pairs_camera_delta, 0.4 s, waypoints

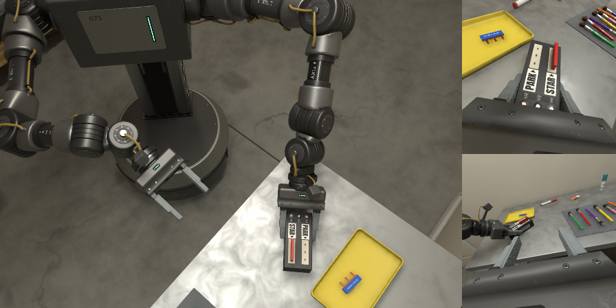R -92 108 940, 74 67 -6, -65 68 -33, 76. L 165 198 1026, -5 98 19, -100 -6 7, 65. Camera 1026, -3 -46 -89

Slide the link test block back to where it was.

R: position x=+0 y=-2 z=+1 rotation rx=-0.1 ry=+0.2 rz=-0.2 | L: position x=-1 y=-1 z=-2 rotation rx=-0.4 ry=-0.1 rz=+0.1 grip=-10
